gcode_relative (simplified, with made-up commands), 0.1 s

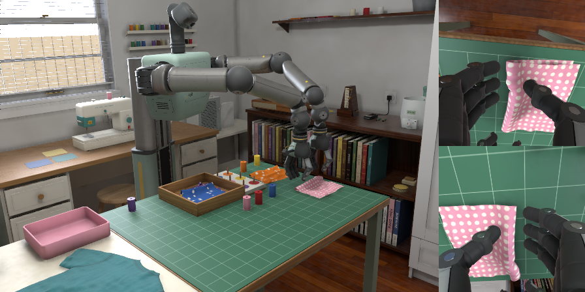R 586 17 62, -1 -1 -100, -93 36 0, 28, tips 0 -23 145, 23 22 147, 0 22 147, -23 22 146. L 637 146 63, 1 -1 -100, 94 -35 1, 28, tips 0 24 145, 23 -23 146, 0 -22 147, -23 -23 146. Base. Camera 988 -1483 624, -44 86 -27, 90 44 -4

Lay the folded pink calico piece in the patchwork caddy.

T1 G91 G1 X0.6 Y-0.1 Z-6.1 A0.0 B0.0 C0.0 S24.4
T1 M100 (thumb) 0.0 2.3 -0.7
T1 M100 (index) 0.0 -1.7 -0.4
T1 M100 (middle) 0.0 -1.7 -0.3
T1 M100 (ring) 0.0 -1.0 -0.4
T2 G91 G1 X0.6 Y-0.8 Z-6.4 A0.0 B0.0 C0.0 S25.6
T2 M100 (thumb) 0.0 -1.9 -0.5
T2 M100 (index) 0.0 1.2 -0.1
T2 M100 (ring) 0.0 0.9 0.0
